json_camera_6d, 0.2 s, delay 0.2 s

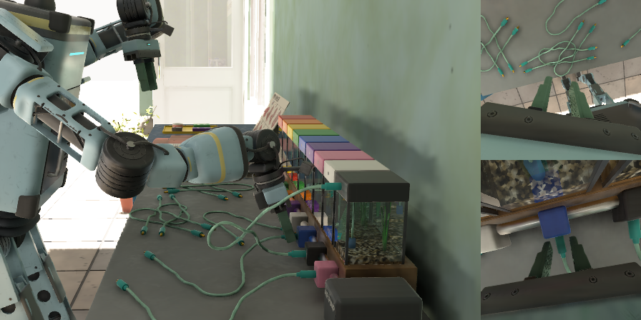R 107 162 1368, 33 92 20, 6 19 -98, 30. L -242 -196 1652, 19 98 10, -39 17 -90, 30. Base. Camera 1294, 1 -98 -19
{"right": {"position": [0.107, 0.162, 1.368], "rotation": [0.943, -0.332, -0.010, 0.056, 0.188, -0.981], "gripper": 0.030}, "left": {"position": [-0.242, -0.196, 1.652], "rotation": [0.899, -0.130, -0.418, -0.394, 0.173, -0.903], "gripper": 0.030}, "base": [0.000, 0.000, 0.000]}

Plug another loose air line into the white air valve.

{"right": {"position": [0.089, 0.137, 1.368], "rotation": [0.944, -0.321, -0.074, -0.013, 0.187, -0.982], "gripper": 0.030}, "left": {"position": [-0.243, -0.197, 1.652], "rotation": [0.899, -0.130, -0.418, -0.394, 0.173, -0.902], "gripper": 0.030}, "base": [0.000, 0.000, 0.000]}
